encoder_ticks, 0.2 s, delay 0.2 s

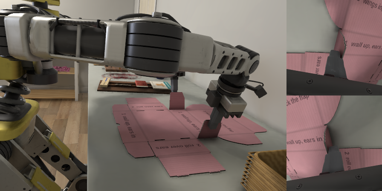R joints 92 38 -98 71 -70 76 -156, 544 -194 843, -2 31 -95, 7 -95 -31, 0. L joints 80 31 -79 81 -88 80 -128, 522 97 842, 2 -30 -95, 7 -95 30, 0. Torso joints 310. Base. Camera 215 -724 1098, 20 93 -30, 98 -18 8
3096,2485,931,2850,1254,2915,278,0,2961,2406,1149,2966,1044,2962,591,0,310,0,0,2048

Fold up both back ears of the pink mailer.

3091,2413,915,2868,1214,2889,369,0,2966,2300,1121,2905,1010,2958,639,0,310,0,0,2048
